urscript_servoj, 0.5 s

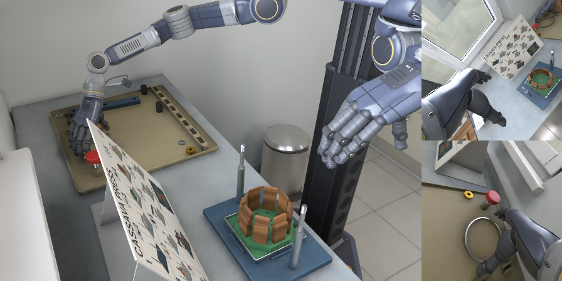R joints 51 73 -92 45 112 -53 -60, 617 -365 43, 0 0 -100, 76 65 0, 96, tips 15 -24 116, 21 119 116, 4 119 118, -12 119 114, -29 116 93. L joints 72 87 -42 88 94 -102 -12, 446 372 392, 0 0 -100, -88 48 0, 96, tips 15 12 123, 21 -106 124, 4 -106 125, -13 -107 122, -28 -104 102. Torso joints 604. Base. Camera 887 595 725, -48 -65 -59, -80 59 -1
servoj([0.8954, 1.2756, -1.6117, 0.7867, 1.9535, -0.9251, -1.0413]) # right
rq_move(0) # right
set_thumb([0.015, -0.024, 0.116]) # right
set_index([0.021, 0.119, 0.116]) # right
set_middle([0.004, 0.119, 0.118]) # right
set_ring([-0.012, 0.119, 0.114]) # right
set_little([-0.029, 0.116, 0.093]) # right
servoj([1.2565, 1.5251, -0.7268, 1.5297, 1.6370, -1.7831, -0.2037]) # left
rq_move(0) # left
set_thumb([0.015, 0.012, 0.123]) # left
set_index([0.021, -0.106, 0.124]) # left
set_middle([0.004, -0.106, 0.125]) # left
set_ring([-0.013, -0.107, 0.122]) # left
set_little([-0.028, -0.104, 0.102]) # left
set_torso([0.604])
set_base([0.000, 0.000, 0.0000])

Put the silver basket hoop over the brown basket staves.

servoj([0.8588, 1.2302, -1.6207, 0.7128, 1.9792, -0.8970, -1.1072]) # right
set_thumb([0.015, -0.019, 0.119]) # right
set_index([0.021, 0.112, 0.121]) # right
set_middle([0.004, 0.112, 0.122]) # right
set_ring([-0.012, 0.111, 0.119]) # right
set_little([-0.029, 0.110, 0.098]) # right
servoj([1.2574, 1.5230, -0.7276, 1.5318, 1.6362, -1.7823, -0.2039]) # left
set_torso([0.605])
set_base([0.000, 0.000, 0.0003])
